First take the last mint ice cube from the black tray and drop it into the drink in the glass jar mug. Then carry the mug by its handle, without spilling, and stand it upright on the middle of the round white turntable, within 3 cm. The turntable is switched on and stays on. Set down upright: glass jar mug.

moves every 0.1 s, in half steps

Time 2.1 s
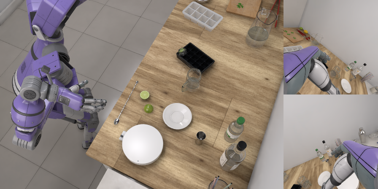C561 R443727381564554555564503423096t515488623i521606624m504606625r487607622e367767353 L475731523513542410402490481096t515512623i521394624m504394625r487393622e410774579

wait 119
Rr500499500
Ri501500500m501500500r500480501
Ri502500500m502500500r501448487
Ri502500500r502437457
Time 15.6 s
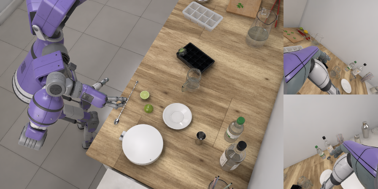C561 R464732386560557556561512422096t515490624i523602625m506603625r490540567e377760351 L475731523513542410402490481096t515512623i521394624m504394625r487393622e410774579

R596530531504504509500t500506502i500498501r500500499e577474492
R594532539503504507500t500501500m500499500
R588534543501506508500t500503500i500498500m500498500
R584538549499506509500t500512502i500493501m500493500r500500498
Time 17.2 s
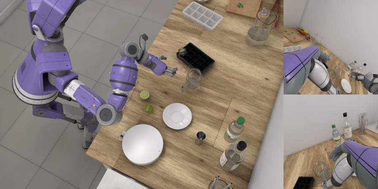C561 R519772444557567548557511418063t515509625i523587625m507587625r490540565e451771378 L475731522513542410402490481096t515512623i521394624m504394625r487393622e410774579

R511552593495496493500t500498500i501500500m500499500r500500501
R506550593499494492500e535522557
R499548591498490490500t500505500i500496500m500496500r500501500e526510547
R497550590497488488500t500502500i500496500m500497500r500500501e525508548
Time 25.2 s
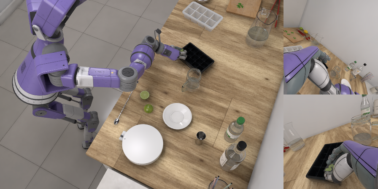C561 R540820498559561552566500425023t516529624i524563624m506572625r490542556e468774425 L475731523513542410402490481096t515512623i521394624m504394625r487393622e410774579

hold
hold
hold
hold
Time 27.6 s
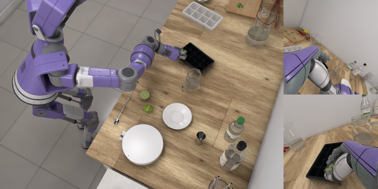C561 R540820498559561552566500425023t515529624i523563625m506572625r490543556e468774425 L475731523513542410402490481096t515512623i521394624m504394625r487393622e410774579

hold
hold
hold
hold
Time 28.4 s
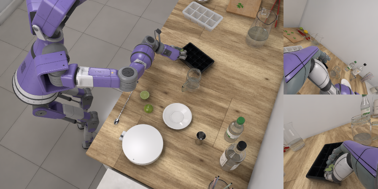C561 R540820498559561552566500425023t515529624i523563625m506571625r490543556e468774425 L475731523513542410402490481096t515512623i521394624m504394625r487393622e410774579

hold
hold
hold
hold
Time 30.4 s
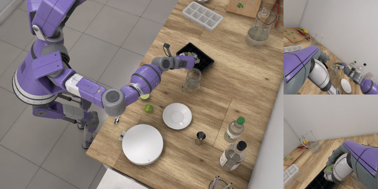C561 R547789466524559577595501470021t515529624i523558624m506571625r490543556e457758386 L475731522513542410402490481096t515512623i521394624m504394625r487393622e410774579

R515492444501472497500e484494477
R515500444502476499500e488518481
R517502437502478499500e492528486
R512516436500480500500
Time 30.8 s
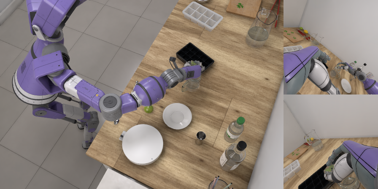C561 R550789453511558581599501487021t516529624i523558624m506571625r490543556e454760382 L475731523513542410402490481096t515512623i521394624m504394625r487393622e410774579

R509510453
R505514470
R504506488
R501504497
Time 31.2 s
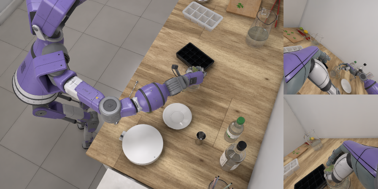C561 R551791447509557581599500490021t516529624i523558624m506571625r490543556e454764380 L475731523513542410402490481096t515512623i521394624m504394625r487393622e410774579

hold
R498500501
hold
hold
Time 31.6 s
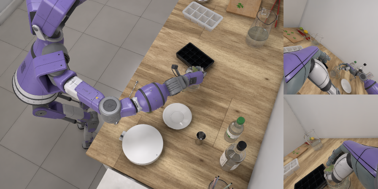C561 R550791447509557581599500490021t516529624i523558624m506571625r490543556e453764380 L475731523513542410402490481096t515512623i521394624m504394625r487393622e410774579

hold
Rt498512497m501488496
hold
hold
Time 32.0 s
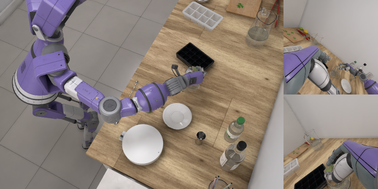C561 R550791447509557581599500490021t514528624i523558624m507571625r490543556e453764380 L475731523513542410402490481096t515512623i521394624m504394625r487393622e410774579

hold
hold
hold
hold
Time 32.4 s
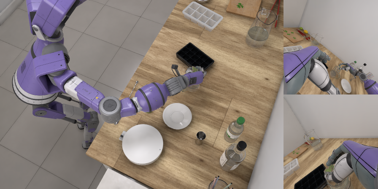C561 R550791447509557581599500490021t514528624i523558624m507570625r490543556e453764380 L475731523513542410402490481096t515512623i521394624m504394625r487393622e410774579

Rt501512497
hold
hold
hold
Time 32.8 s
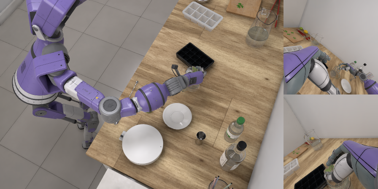C561 R550791447508557581599500490021t515528625i523558624m507570625r490543556e453764380 L475731523513542410402490481096t515512623i521394624m504394625r487393622e410774579

hold
hold
hold
hold
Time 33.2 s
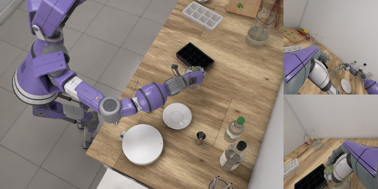C561 R550791447508558581599500490021t515528625i523558624m507570625r490543556e453764380 L475731523513542410402490481096t515512623i521394624m504394625r487393622e410774579

hold
hold
hold
hold
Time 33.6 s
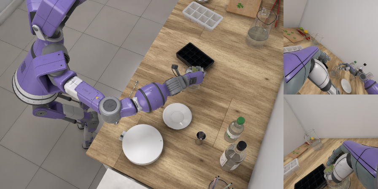C561 R550791447508558581599500490021t515528625i523558624m507570625r490543556e453764380 L475731523513542410402490481096t515512623i521394624m504394625r487393622e410774579

hold
hold
hold
hold
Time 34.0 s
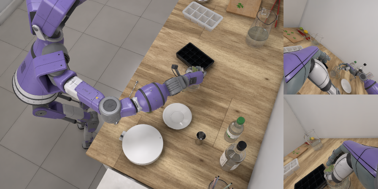C561 R550791447508558581599500490021t515528625i523558624m507570625r490543556e453764380 L475731523513542410402490481096t515512623i521394624m504394625r487393622e410774579

hold
hold
hold
hold
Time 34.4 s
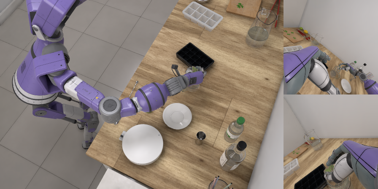C561 R550791447508558581599500490021t515528625i523558624m507570625r490543556e453764380 L475731523513542410402490481096t515512623i521394624m504394625r487393622e410774579

hold
hold
hold
hold
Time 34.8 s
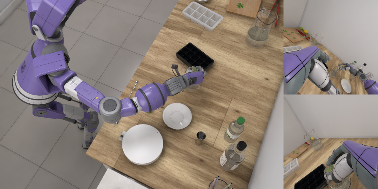C561 R550791447508558581599500490021t515528625i523558624m507570625r490543556e453764380 L475731523513542410402490481096t515512623i521394624m504394625r487393622e410774579

Rt501513497m499488496
hold
hold
hold
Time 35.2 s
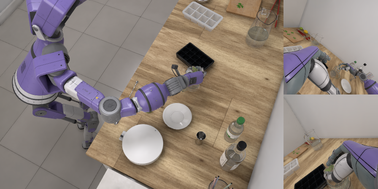C561 R550791447508558581599500490021t516528625i523558624m507570625r490543556e453764380 L475731523513542410402490481096t515512623i521394624m504394625r487393622e410774579

hold
hold
hold
hold
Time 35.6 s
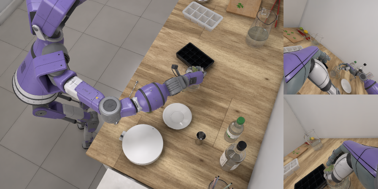C561 R550791447508558581599500490021t516528625i523558624m507570625r490543556e453764380 L475731523513542410402490481096t515512623i521394624m504394625r487393622e410774579

hold
hold
hold
hold
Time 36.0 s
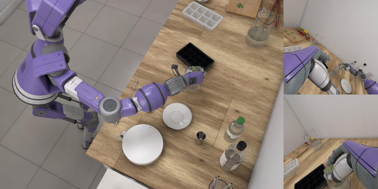C561 R550791447508558581599500490021t516528625i523558624m507570625r490543556e453764380 L475731523513542410402490481096t515512623i521394624m504394625r487393622e410774579

hold
hold
hold
hold
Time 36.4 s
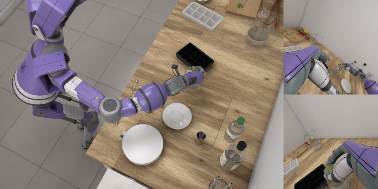C561 R550791447508558581599500490021t516528625i523558624m507570625r490543556e453764380 L475731523513542410402490481096t515512623i521394624m504394625r487393622e410774579

hold
hold
hold
hold
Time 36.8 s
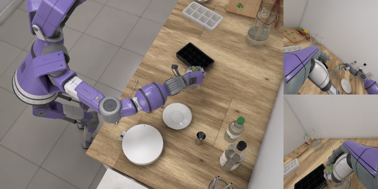C561 R550791447508558581599500490021t516528625i523558624m507570625r490543556e453764380 L475731523513542410402490481096t515512623i521394624m504394625r487393622e410774579

hold
R502508499500502500500t499512497
R501514497500504500500
R501518497500504500500
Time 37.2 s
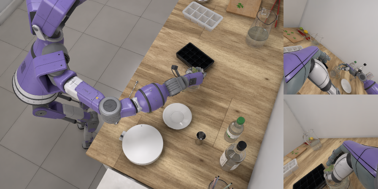C561 R551793447510557581599500488021t516528625i523558624m507570625r490543556e453764380 L475731523513542410402490481096t515512623i521394624m504394625r487393622e410774579

R503516497500504500500t499509498m499491497
R502510499t500503499m500497499
Rt500499500i500501500m500501500
Rt500499500i500502500
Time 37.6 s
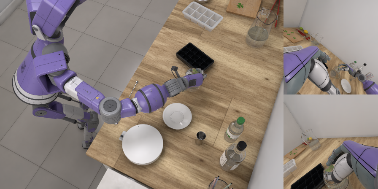C561 R551795447511558581599500486023t516527625i523558623m506572625r490543556e453765380 L475731523513542410402490481096t515512623i521394624m504394625r487393622e410774579

Rt500498500i500503500m500502500
Rt500494500i500508501m500505500r500499502
Rt499492500i501512502m500507500r500498506
Ri501511502m500504500r500497507
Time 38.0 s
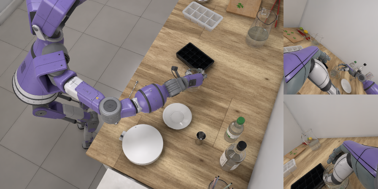C561 R551795447511558581599500486037t515521625i523569625m506577625r490541560e453765380 L475731523513542410402490481096t515512623i521394624m504394625r487393622e410774579

Ri501507501m500499500r500498506
Ri500504500m500497500r500499504
R498500496i500502500m500497500r500500503
R491494484504500500500
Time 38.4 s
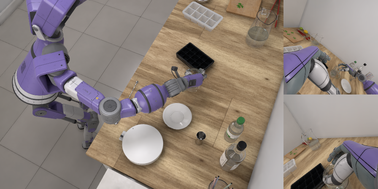C561 R551795446511557581599500486041t515519625i524574625m506574625r490540565e453765380 L475731523513542410402490481096t515512623i521394624m504394625r487393622e410774579

R479492470510502502500t500501500
R461498453517504504500
R444508443526504504500t500502500i500499500
R431530440531504507500m500499500
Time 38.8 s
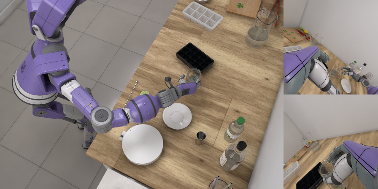C561 R541795436512545589599505484039t515520625i524574626m506574625r490540566e444767370 L475731523513542410402490481096t515512623i521394624m504394625r487393622e410774579

R429544445533506506500m499500500
R448544463525514503500m500499500
R471538482518524501500
R485530495516530502500
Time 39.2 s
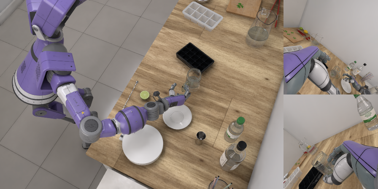C561 R532803429524529593595511472038t515521625i524573626m506573625r490540566e432771361 L475731523513542410402490481096t515512623i521394624m504394625r487393622e410774579

R489524500513532501500
R492520501513532501500
R494520502513534501500i500499500
R497522503513534501500e509504505
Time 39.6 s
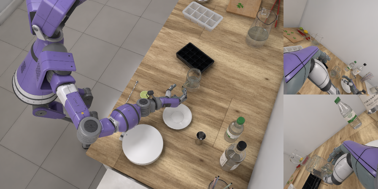C561 R531808429547520586585516450037t515521625i524573626m506573625r490540566e430771360 L475731522513542410402490481096t515512623i521394624m504394625r487393622e410774579

R498522505513534499500e515506509
R498522505511532500500
R500524504509528501500
R500520506507522501500
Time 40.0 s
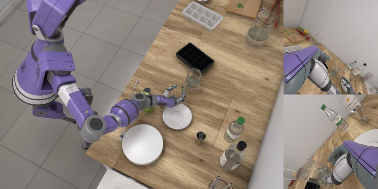C561 R531813430565514575572520434037t515521625i524572626m506573625r490540566e434774363 L475731523513542410402490481096t515512623i521394624m504394625r487393622e410774579

R500514506506516500500
R501508502
hold
R500500500
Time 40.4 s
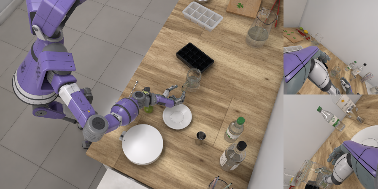C561 R532814430569512572569521430037t515521625i524572626m506573625r490540566e436775365 L475731523513542410402490481096t515512623i521394624m504394625r487393622e410774579

hold
hold
hold
hold
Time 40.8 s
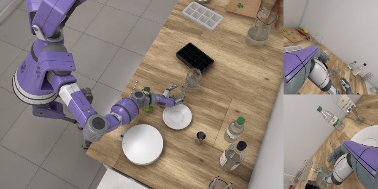C561 R532814430569512572569521431037t515521625i524572626m506573625r490540566e436776365 L475731523513542410402490481096t515512623i521394624m504394625r487393622e410774579

hold
hold
hold
hold
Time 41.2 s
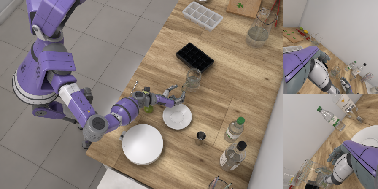C561 R532814430569512572569521431037t515521625i524572626m506573625r490540566e436775365 L475731523513542410402490481096t515512623i521394624m504394625r487393622e410774579

hold
hold
hold
hold
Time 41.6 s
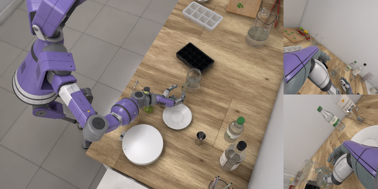C561 R532814430569512572569521431037t515521625i524572626m506573625r490540566e436775365 L475731523513542410402490481096t515512623i521394624m504394625r487393622e410774579

hold
hold
hold
hold
